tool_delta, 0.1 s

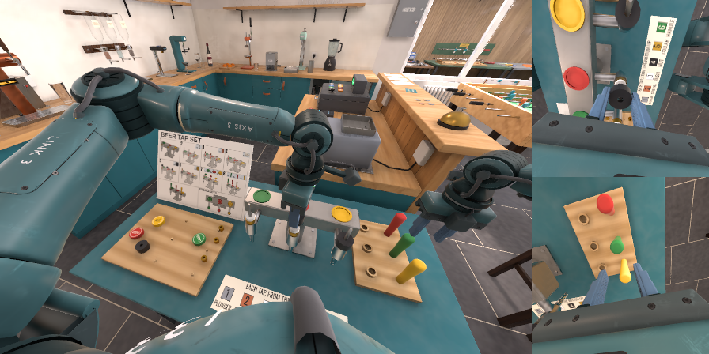R 413 405 254, 0 100 0, 96 0 -29, 46. L 73 338 261, 0 100 -1, -43 -1 -90, 36. Base. Head 11 40. Camera 590, 0 64 76, 100 0 0

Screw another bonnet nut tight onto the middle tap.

R500500500 L500500504500500500491 B500500500
